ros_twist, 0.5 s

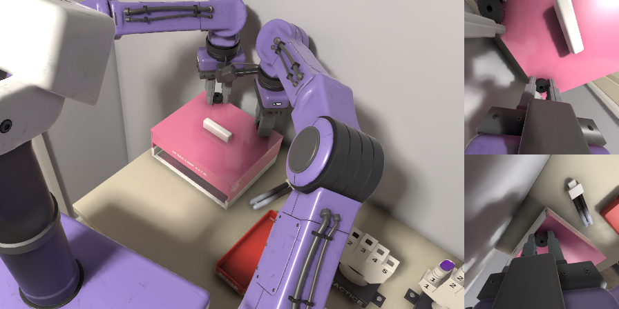R 578 -62 105, 0 0 -100, -81 -58 0, 25. L 604 65 105, 0 0 -100, -64 77 0, 25. Base. Camera -64 -229 749, 62 22 -75, 45 -89 11

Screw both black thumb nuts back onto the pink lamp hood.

right_twist: {linear: {x: -0.001, y: -0.002, z: 0.000}, angular: {x: 0.00, y: 0.00, z: 0.82}}
right_gripper: {position: 0.037}
left_twist: {linear: {x: 0.000, y: 0.000, z: 0.000}, angular: {x: 0.00, y: 0.00, z: 0.83}}
left_gripper: {position: 0.037}
cmd_vel: {linear: {x: 0.000, y: 0.000}, angular: {z: 0.000}}
